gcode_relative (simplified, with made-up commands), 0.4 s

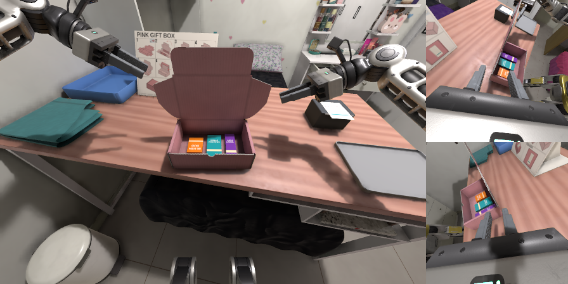R 521 -219 170, 17 85 -49, 96 -26 -12, 24. L 531 196 246, 9 -81 -58, -99 -15 5, 49. Base. Head 0 46. Camera 121 0 385, 70 0 -72, 0 -100 0

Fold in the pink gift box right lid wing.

T1 G91 G1 X36.5 Y8.6 Z2.3 A5.9 B-7.5 C10.7 S20.1
T2 G91 G1 X4.5 Y-26.1 Z1.9 A-4.0 B-3.9 C-7.9 S48.8
